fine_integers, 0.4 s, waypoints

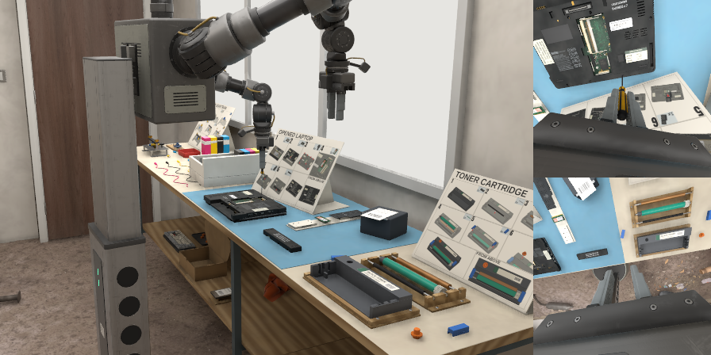R 449 -290 1242, 0 0 -100, -1 -100 0, 30. L 569 365 957, 0 0 -100, 44 90 0, 14. Base. Camera -498 -1609 1457, 47 85 -24, 88 -48 0
44947,-29040,124178,31405,-79,19,2990,56864,36533,95687,7133,30588,67,1363,0,0,0

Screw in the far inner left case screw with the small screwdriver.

44925,-29061,124155,31407,-79,16,2990,56893,36697,95300,-825,31414,58,0,-1,2,-2
